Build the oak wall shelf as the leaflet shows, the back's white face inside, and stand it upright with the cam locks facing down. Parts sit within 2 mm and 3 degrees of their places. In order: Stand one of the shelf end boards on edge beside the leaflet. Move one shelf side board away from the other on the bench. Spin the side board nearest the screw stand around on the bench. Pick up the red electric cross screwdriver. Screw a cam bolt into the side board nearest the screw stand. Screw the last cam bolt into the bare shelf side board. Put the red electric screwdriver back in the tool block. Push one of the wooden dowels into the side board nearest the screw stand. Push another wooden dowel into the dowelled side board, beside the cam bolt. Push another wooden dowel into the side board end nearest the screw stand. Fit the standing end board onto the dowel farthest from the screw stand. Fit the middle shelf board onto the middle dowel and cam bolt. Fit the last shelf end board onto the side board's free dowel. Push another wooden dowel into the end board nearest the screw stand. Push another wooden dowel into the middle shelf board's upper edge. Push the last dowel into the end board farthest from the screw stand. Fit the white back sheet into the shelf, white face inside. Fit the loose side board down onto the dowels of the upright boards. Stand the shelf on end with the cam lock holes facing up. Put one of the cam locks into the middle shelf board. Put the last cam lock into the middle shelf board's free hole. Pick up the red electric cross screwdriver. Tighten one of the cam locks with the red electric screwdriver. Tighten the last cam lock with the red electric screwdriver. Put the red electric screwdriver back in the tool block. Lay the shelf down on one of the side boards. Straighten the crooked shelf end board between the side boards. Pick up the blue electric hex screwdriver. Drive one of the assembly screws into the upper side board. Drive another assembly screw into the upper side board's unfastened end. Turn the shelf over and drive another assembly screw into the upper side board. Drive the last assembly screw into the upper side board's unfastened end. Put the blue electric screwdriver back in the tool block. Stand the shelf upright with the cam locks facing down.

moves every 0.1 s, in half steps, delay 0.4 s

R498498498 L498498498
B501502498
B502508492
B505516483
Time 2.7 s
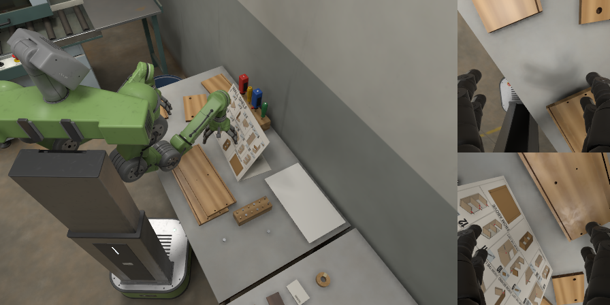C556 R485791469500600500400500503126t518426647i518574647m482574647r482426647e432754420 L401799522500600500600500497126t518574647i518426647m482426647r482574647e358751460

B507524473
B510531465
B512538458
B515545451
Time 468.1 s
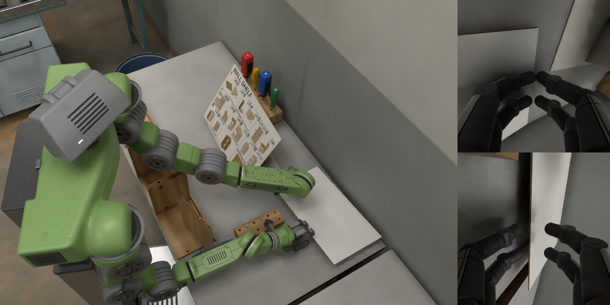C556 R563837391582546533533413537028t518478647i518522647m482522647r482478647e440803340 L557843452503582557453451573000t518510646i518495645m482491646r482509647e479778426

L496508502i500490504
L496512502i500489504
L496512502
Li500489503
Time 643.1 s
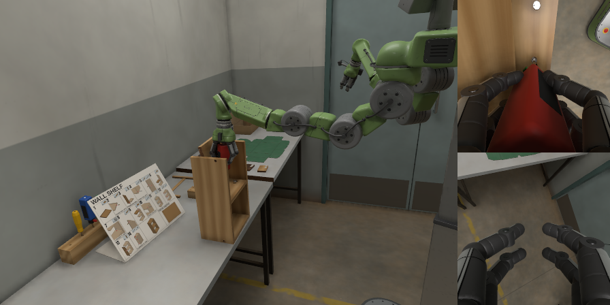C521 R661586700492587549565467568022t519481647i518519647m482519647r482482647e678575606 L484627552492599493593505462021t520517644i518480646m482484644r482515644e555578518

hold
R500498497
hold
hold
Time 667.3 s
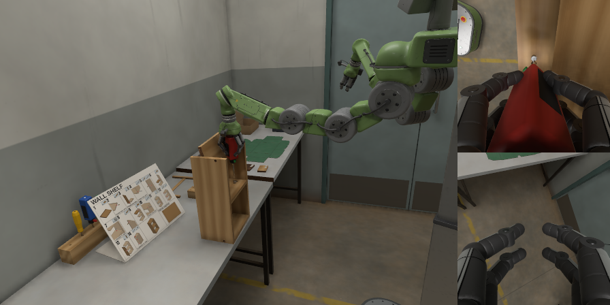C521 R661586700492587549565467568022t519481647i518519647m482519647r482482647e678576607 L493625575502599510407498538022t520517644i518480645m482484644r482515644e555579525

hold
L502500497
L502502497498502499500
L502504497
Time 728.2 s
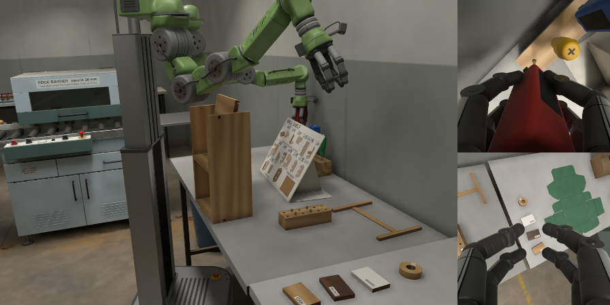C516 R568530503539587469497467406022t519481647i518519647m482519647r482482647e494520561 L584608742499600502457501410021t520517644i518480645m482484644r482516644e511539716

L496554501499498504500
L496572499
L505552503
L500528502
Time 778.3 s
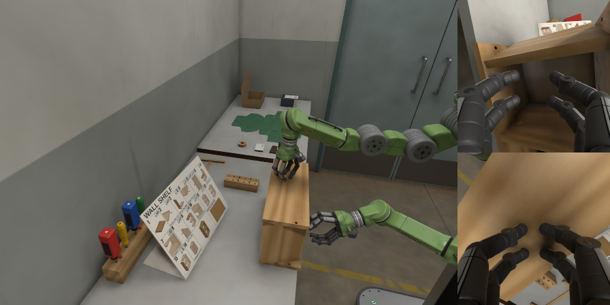C531 R560667479499600500415499447014t518485646i518515646m482515646r482485646e634623475 L581697430406535497466411530036t518526647i518474646m482474647r482526646e687663373

Rm500500501r500499501 L494506494462506503500
L495504491463508505500
L495506491463508502500
L496506493463508502500
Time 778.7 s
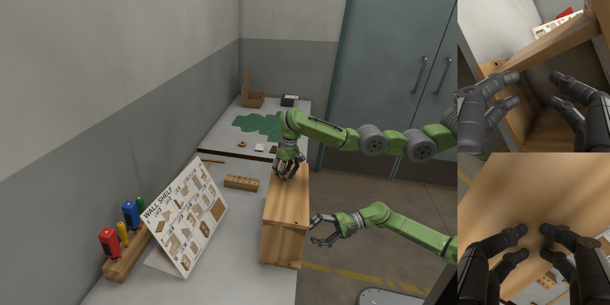C531 R560667479499600500415499447014t518485646i518515646m482515646r482486646e634623475 L581697428405531493470423556036t518526647i518474646m482474647r482526646e687663374

L496504493462508503500
Rt499498502 L496506493462506503500
L496504493465506503500
L496506493465508503500
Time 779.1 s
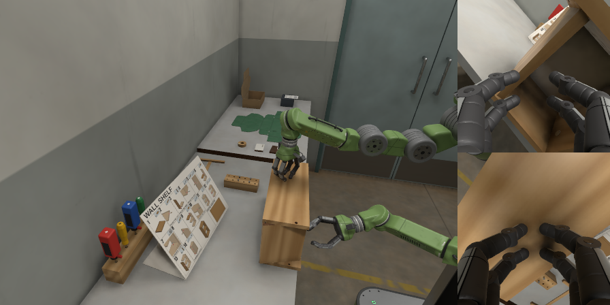C531 R560667479499600500415499447014t518485646i518515646m482515647r482485647e634623475 L580698426404527490476441577036t518526647i518474646m482474647r482526646e686663374

L495506491462508503500
L493506493462508503500
Ri500501502r500498501 L496506493463508502500
L496506493469506502500
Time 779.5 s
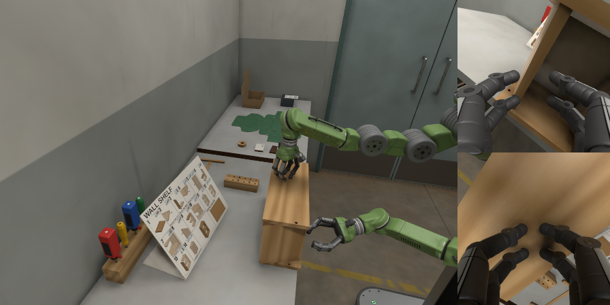C531 R560667479499600500415499447014t518485647i518515646m482515647r482485647e634623475 L580698424403521489482464591036t518526647i518474646m482474647r482526646e686663374

L496504496474504502500
L496504498484502501500
hold
Ri500502501
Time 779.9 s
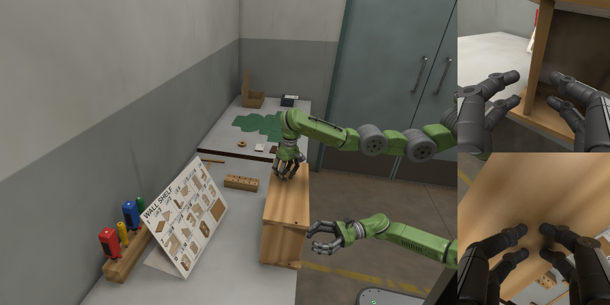C531 R560667479499600500415499447014t518485647i518515647m482515647r482485647e634623475 L580699422402516489488490599036t518526647i518474646m482474647r482526646e687663373

hold
Rt499498501
Rm500501500
hold
L493506504
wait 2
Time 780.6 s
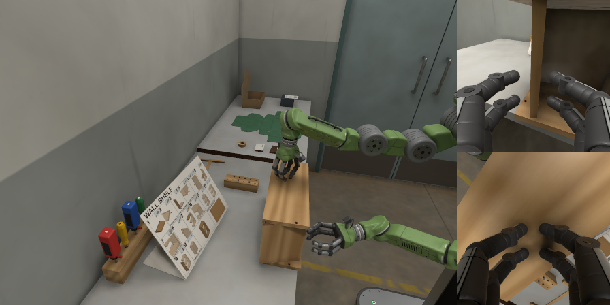C531 R560667479499600500416499447014t518485647i518515646m482515647r482485647e634623475 L580699421402514489489499599036t518526647i518474646m482474647r482526646e687663373

Rr500498501
hold
L494502503
Ri500502502 L484502501
L469502499t500498500i500501500m500502500r500499500
Rr500497501 L459502498t500492500i500507500m500507500r500493500
L458502499t500488500i500511500m500512500r500488500
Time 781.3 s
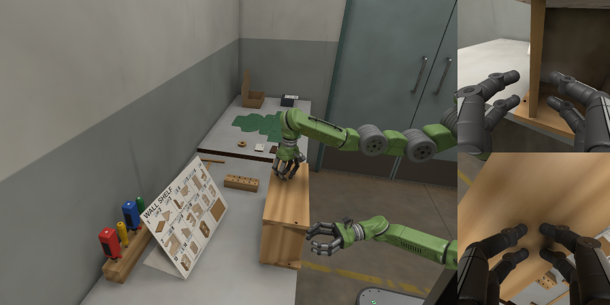C531 R560667479499600500415499447014t518485646i518515646m482515646r482485646e634623475 L579699422402514489489499599036t518526647i518474646m482474647r482526646e687663374

Rt500497502 L459502500t500488500i500511500m500512500r500488500
Rm500500501 L460504499t500494500i500505500m500505500r500495500
L473504498t500499500i500505500m500502500r500495500
L487502498t500494498i500506498m500508497r500494498
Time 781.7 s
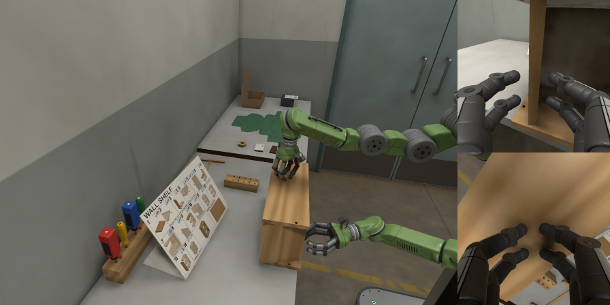C531 R560667479499600500415499447014t518485646i518515646m482515646r482485646e634623475 L574699421402514489489499599031t518523647i518476646m482476647r482524646e685663376

Ri500503502 L494502500t500479490i500526487m500528486r500474487
Lt500468481i500540473m500542472r500459472
Rr500498502 Lt500468480i500540473m500541472r500459472
Rm500501501 Lt500470482i500538475m500540474r500462474
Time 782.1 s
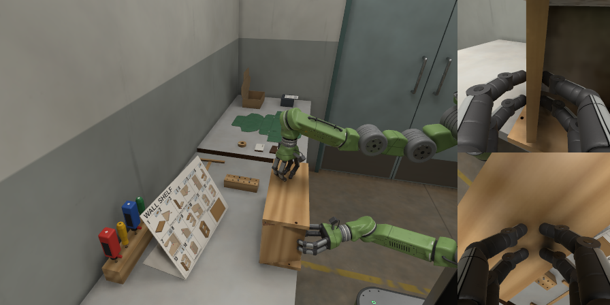C531 R560667479499600500416499446014t518485646i518515646m482515646r482485646e634623475 L567699421402514489489499599014t518515647i518485647m482484647r482515647e681664379

Lt500471483m500539474r500462475
hold
L498502504i500537476
L497502508500496500500
Rt499498502i500504502 L497502514500494500500
L495502518500494500500
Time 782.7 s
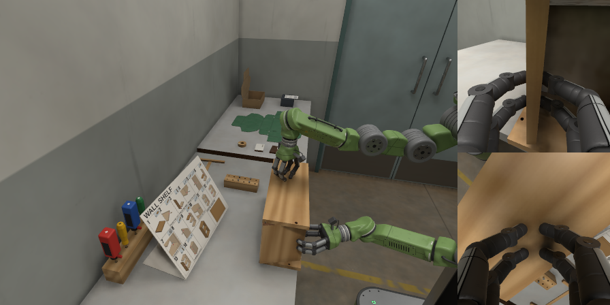C531 R560667479499600500416499446014t518485647i518515647m482515647r482485647e634623475 L567699421402514489489499599009t518512646i518487646m482487646r482512646e681664379

Rm500502500 L494502522500494500500
Rt500498502 L495502524500494500500i500540474m500541473r500464476
Rr500497501 L494500522
Rm500501500 L494502522501500499500
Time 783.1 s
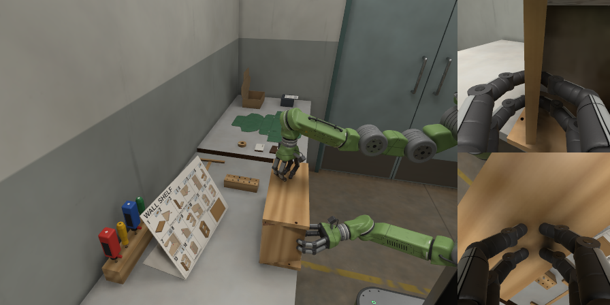C531 R560666479499600501416500446014t518485647i518515647m482515647r482485647e634623475 L566699421402514486486499599009t518511646i518486646m482486646r482511645e680664380

Rm500499500
hold
hold
Rt501497502 L495504513501506499500
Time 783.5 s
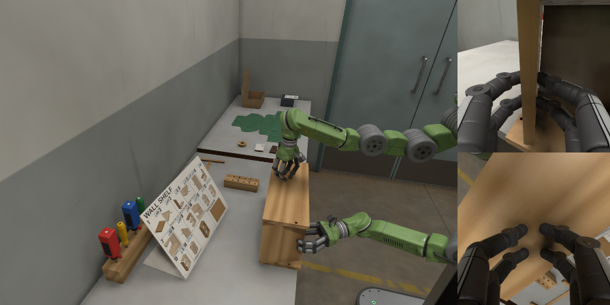C531 R560666479500600501416500446014t518485647i518515647m482516647r482485647e634623475 L566699422403513481481500598009t518509645i518484646m482483646r482508645e677665383

Ri500504502 L497506506501510499500
L499510501500510500500
Rr500496501 L499512499500510500500
L499516493501510499500t500475485i500541475m500543474
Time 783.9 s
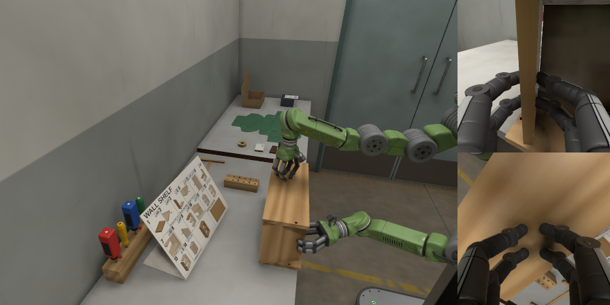C531 R560666479500600501416500446014t518485647i518515647m482515647r482485647e634622475 L566699422403514481481500598009t518508645i518483646m482483647r482508644e677664384

L499520490501508499500
Rt502496502 L499522490500506497500t500473483i500540475r500463474
L499524487500506497500
Rt502495502 L499524482500508497500i500538477m500539476r500463474
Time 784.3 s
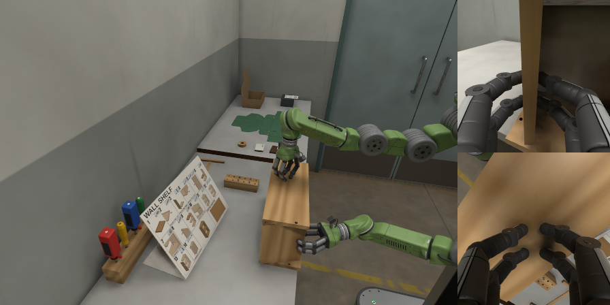C531 R560667479499600500416499446014t518486647i518515647m482515647r482486647e634622475 L566699422402513487487500599009t518509645i518484646m482484646r482509645e679664381

Rr500496501 L498524480i500539474m500541473
Rt501494502 L499524482497502497500t500469481i500540473m500541472r500460472
Ri500502502 Lt500467479i500540471m500542470r500457469
Rt501493502 L499524484499500496500t500465477i500542469m500543468r500455467
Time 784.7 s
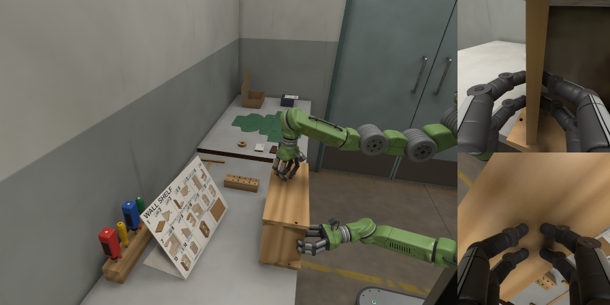C531 R560667480499600500416499446013t519487646i518516647m482515647r482485646e634623475 L566699421401513492492499600009t518512646i518487645m482486646r482511645e681665379

hold
Lt500464477r500454466
Rr500497502 Li500542468m500543467
L499522484
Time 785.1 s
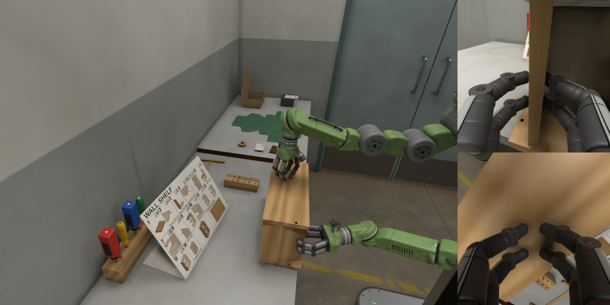C531 R560667479499600499416499446014t519486646i518515646m482515646r482485646e634623475 L566699420401512495495499600009t518514646i518489645m482489645r482514646e683665377

Rt500493503 L499518482500500497500
Rm500501501 L499516482
Rr500498502 L498514480
Rm500502501 L499514479497500497500
L499512479
Rr500498502 Lt500462476i500542468m500543467r500452464
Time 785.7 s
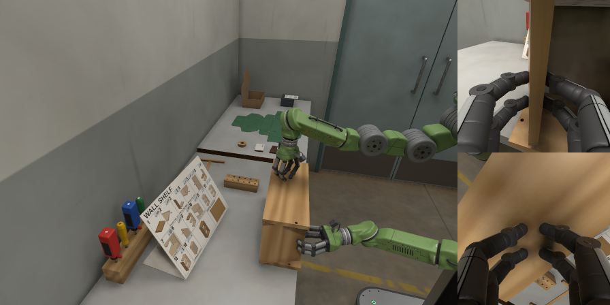C531 R560667479498600500416498446014t519485646i518515646m482514646r482484646e634623475 L566699420401513496496499600009t519514647i518490645m482489645r482514646e683664377

Lt500462475
Li500541467
Ri500504502m500503501
Rr500499502 Lt500461475i500542467m500543466r500451463
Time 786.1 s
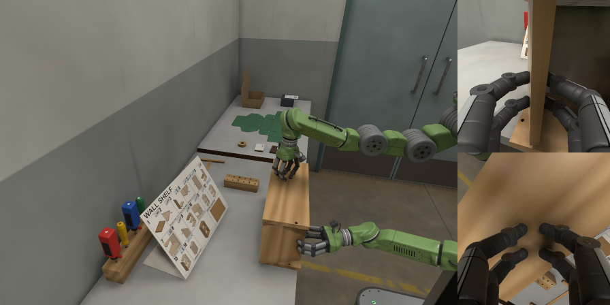C531 R560667479499600500416499446014t519485646i518515646m482514646r482484646e634623475 L566699420401513498498499600009t518515647i518490644m482491645r482515646e684664376

L499510482
L498506483t500461474i500542466m500543465r500450462
Rt500492503m500503501 L499502484
L499498484500494500500
L499494484
Rt499493503 L498490486
Rm500504501r500499503
L499488487
